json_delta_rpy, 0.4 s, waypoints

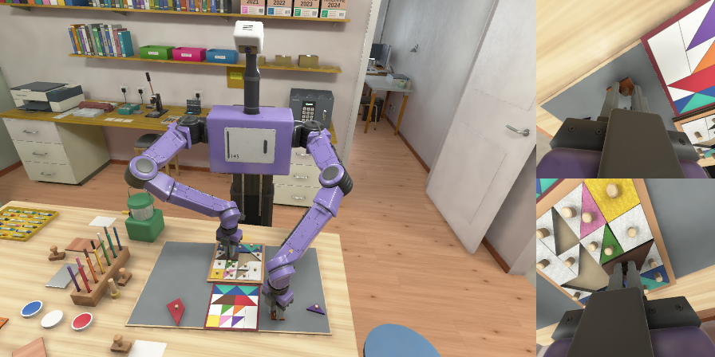R 306 -67 38, 0 0 -100, -31 -95 0, 10. L 562 122 32, 0 0 -100, -67 -74 0, 23. Base. Camera 1161 67 907, -86 1 -51, -1 100 4

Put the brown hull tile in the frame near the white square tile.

{"right": {"position": {"x": 0.5, "y": -0.2, "z": -0.4}, "rotation": {"roll": 0.0, "pitch": 0.1, "yaw": 0.1}, "grip": 0.25}, "left": {"position": {"x": 0.1, "y": 0.1, "z": 0.1}, "grip": 0.09}}
